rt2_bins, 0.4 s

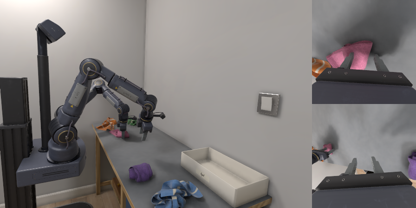R 458 -268 910, 4 47 -88, -8 -88 -47, 44. L 467 143 786, 9 30 -95, -29 -90 -31, 62. Base. Camera 87 -1167 1231, 44 89 -14, 90 -44 4

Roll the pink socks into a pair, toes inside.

0 128 128 128 128 128 128 154 129 129 128 128 128 128 204 128 128 128
